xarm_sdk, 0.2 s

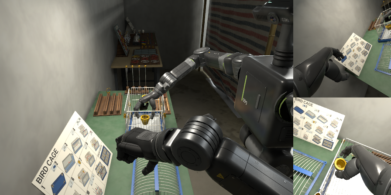R 470 -251 175, 12 37 -92, 99 -2 12, 56, tips 15 11 124, 24 82 125, 6 82 125, -10 41 63, -21 39 57. L 488 292 377, 26 -22 -94, -72 61 -35, 55, tips 15 -12 124, 24 -82 125, 6 -82 126, -10 -40 66, -21 -39 60. Base. Camera 454 698 752, 0 -90 -44, -100 1 -2
right.set_servo_cartesian([469.9, -251.3, 175.3, 172.7, -21.5, 91.7])
right.set_gripper_position(493)
right.move_thumb(14.6, 11.1, 124.4)
right.move_index(24.0, 81.6, 125.4)
right.move_middle(6.0, 81.8, 125.1)
right.move_ring(-9.9, 40.9, 63.3)
right.move_little(-21.4, 38.9, 56.6)
left.set_servo_cartesian([488.4, 291.8, 376.6, -159.8, -0.1, -130.2])
left.set_gripper_position(489)
left.move_thumb(15.1, -11.7, 124.4)
left.move_index(23.8, -81.6, 125.2)
left.move_middle(6.4, -82.2, 125.6)
left.move_ring(-9.8, -39.9, 65.9)
left.move_little(-21.4, -38.6, 59.7)
base.move(0.0, 0.0, 0.0)

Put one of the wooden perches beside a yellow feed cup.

right.set_servo_cartesian([469.8, -260.1, 211.4, 172.6, -21.4, 91.8])
right.set_gripper_position(490)
right.move_thumb(14.6, 11.6, 124.4)
right.move_index(23.9, 81.5, 125.4)
right.move_middle(5.9, 81.5, 125.0)
right.move_ring(-9.9, 40.6, 64.9)
right.move_little(-21.2, 39.1, 58.2)
left.set_servo_cartesian([488.4, 291.9, 376.7, -159.8, 0.0, -130.2])
left.set_gripper_position(492)
left.move_thumb(15.2, -11.9, 124.4)
left.move_index(23.7, -81.8, 125.2)
left.move_middle(6.3, -82.2, 125.6)
left.move_ring(-9.8, -39.9, 65.8)
left.move_little(-21.0, -39.1, 59.3)
